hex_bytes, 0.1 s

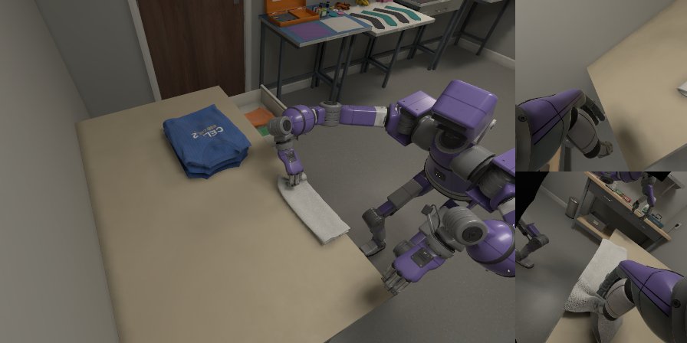R 150 864 776, -2 100 5, 48 6 -88, 8, tips 16 40 122, 20 63 125, 4 63 124, -13 59 122. L 384 764 336, 0 100 -1, 88 0 48, 41, tips 15 -19 124, 21 -74 125, 4 -75 125, -13 -75 122. Base. Camera 1697, 1 73 69, 100 -2 0

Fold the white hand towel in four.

80181A7AB8287F6801FFF800800800800800800800800800800800800800800800800800800924800800800800800800800800800800800800800800800
